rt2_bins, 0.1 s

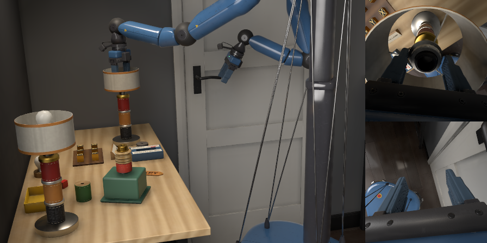R 374 -164 244, 49 9 -87, 49 -85 19, 68. L 710 230 302, 0 0 -100, -20 -98 0, 61. Base. Camera -395 2027 659, 40 -88 -26, -91 -40 -4

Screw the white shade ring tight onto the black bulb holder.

0 128 128 128 128 128 128 70 128 128 128 128 128 129 103 128 128 128
